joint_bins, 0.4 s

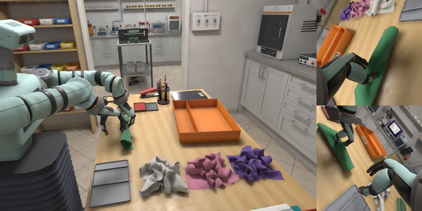R joints 111 87 -88 128 -118 68 -145, 468 -192 1051, 0 0 -100, 94 34 0, 44, tips 13 11 104, 18 68 106, 3 68 105. L joints 89 33 -62 94 105 -110 91, 499 0 962, -29 15 -95, -89 33 32, 3, tips 15 -31 104, 18 -49 104, 4 -45 106. Torso joints 214. Base. Camera 555 -868 1448, 11 90 -41, 99 -13 -3

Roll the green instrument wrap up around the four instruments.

128 128 128 128 128 128 128 141 128 128 128 128 128 128 128 128 128 126 133 122 149 128 128 145 0 128 128 128 128 128 128 128 128 128 128 128 128 128
